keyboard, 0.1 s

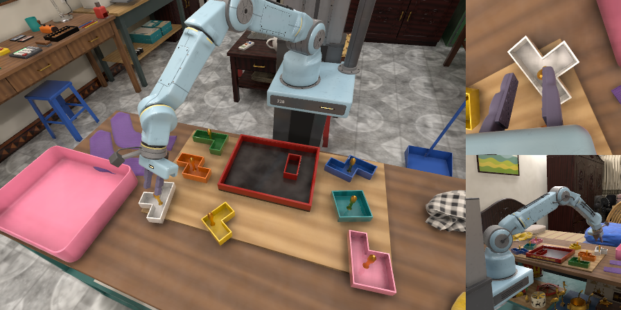R -271 522 403, -29 85 -44, -82 1 57, 32. Base. Camera 625, -6 72 69, 100 8 0

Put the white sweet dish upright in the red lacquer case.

> a1 f13 w3
